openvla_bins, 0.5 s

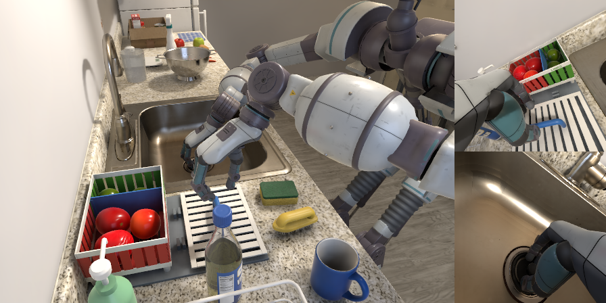R -111 43 1238, 1 83 56, -98 13 -18, 32, tips 22 32 153, 30 85 155, 6 84 155. L -19 78 714, 0 83 55, 88 -26 39, 36, tips 21 -30 154, 30 -86 154, 6 -86 155. Base. Camera 1496, -1 -83 -55

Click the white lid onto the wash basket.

123 54 123 128 123 124 116 128 118 128 128 136 127 128 137 127 128 128 128 128 128 128 76 128 128 128 128 128 128 128 128 128 128 128 128
